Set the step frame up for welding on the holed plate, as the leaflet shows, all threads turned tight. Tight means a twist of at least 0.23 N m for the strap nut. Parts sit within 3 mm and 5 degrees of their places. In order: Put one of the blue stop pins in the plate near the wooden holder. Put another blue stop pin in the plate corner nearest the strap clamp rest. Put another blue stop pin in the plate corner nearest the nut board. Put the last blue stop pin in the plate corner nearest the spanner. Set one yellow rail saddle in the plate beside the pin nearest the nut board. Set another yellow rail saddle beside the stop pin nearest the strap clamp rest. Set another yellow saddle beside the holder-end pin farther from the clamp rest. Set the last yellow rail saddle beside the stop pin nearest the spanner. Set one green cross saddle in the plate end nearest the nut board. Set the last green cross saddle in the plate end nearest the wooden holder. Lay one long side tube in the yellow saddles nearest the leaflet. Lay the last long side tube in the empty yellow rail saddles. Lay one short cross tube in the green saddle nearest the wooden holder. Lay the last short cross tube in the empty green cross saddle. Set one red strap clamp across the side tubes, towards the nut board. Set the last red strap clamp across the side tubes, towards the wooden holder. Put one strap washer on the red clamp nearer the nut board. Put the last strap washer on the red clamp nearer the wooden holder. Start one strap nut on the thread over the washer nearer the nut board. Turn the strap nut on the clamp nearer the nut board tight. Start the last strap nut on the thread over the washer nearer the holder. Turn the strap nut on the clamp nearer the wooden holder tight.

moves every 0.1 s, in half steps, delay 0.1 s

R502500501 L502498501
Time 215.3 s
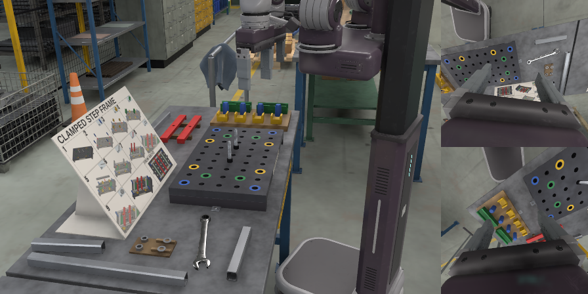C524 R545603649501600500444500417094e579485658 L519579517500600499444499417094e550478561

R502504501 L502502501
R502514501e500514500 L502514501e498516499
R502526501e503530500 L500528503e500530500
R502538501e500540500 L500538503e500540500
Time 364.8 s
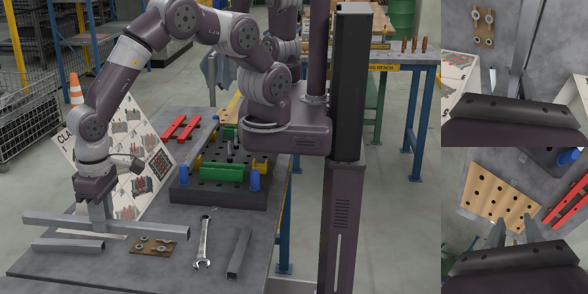C524 R515621672501600500413500451040e536508636 L436636456499600500478499402024e478533488

L609476521501490498500
L612476523501492498500
L613476526500492497500
L611474532
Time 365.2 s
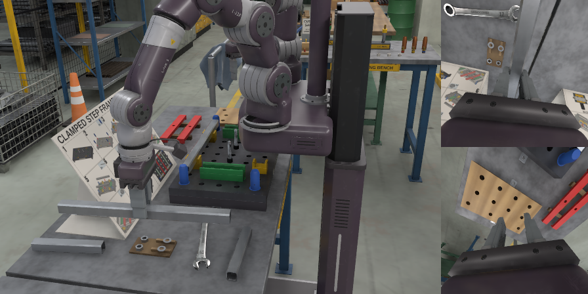C524 R516621672500600500413500451040e536508636 L458631459499600500485500401024e492522491

L601474545501502498500
L591476562501508498500
R502500501 L569476581500518497500
Re500502500 L543478597500528497500e536468562
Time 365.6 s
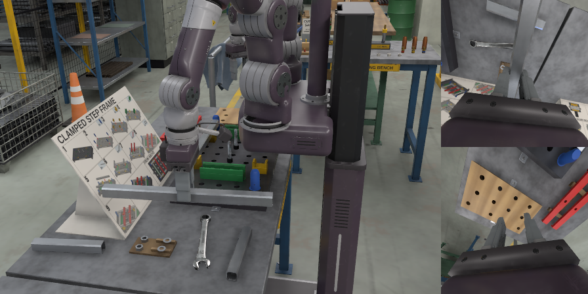C524 R516621672500600500413500451040e536508636 L480626469499600500484499401024e506513500

L515482601501534498500e524474555
L496486596503536500500
L488490593503538500500
L485490594503538500500
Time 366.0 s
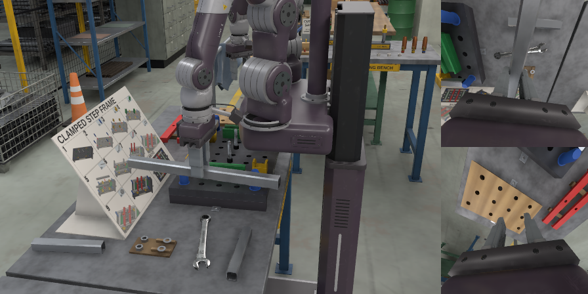C524 R516621672500600500413500451040e536508636 L484623490500600499461499408024e513507514

L485488594503536500500
L485488594503536500500
L485488594502538501500
L484490592502538501500
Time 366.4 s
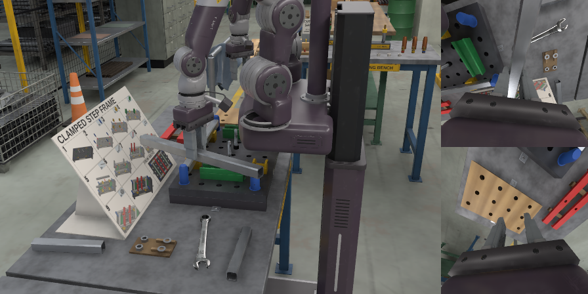C524 R516621672500600500413500451040e536508636 L481622510500600499437500423024e516506521

L486490592503538500500
L488490593503538500500
L491492596503538500500
L497496598503536500500
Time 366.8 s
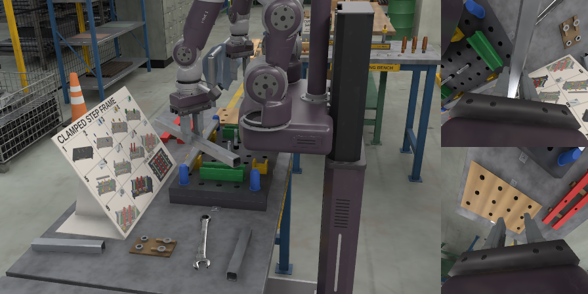C524 R516621672500600500413500451040e536508636 L478620531500600499417499444024e516505526

L504500598503536500500
L512502598503538500500
L519504602503538500500
L527508605503536500500
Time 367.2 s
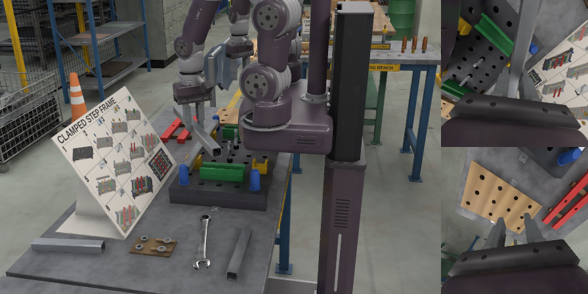C524 R516621672500600500413500451040e536508636 L478620549500600499406499466024e513506532

L533512604503536500500
L537514605503538500500
L538514600503536500500
L535512593503532500500
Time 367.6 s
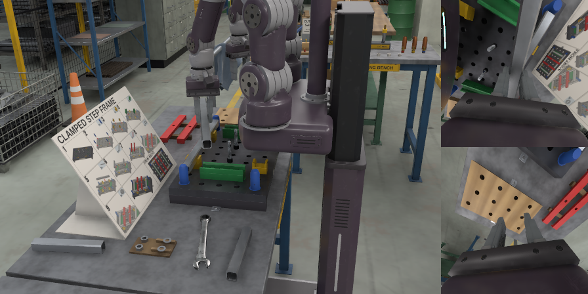C524 R516621673500600500413500451040e536508636 L486624575499600499400499497024e510509545

L529510579502528497500
L522510561502522497500
L514514538503514500500
L508516519
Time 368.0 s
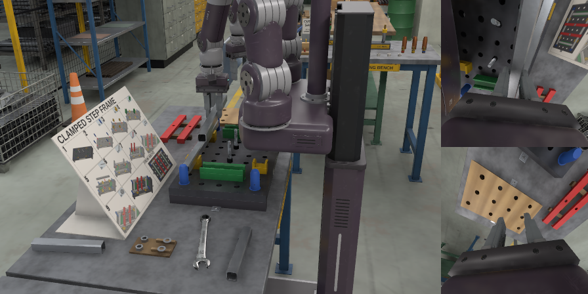C524 R516621673500600500413500451040e536508636 L492627592500600499402500519024e510514556

L505512506500502500500
L502506501500502500500
hold
hold
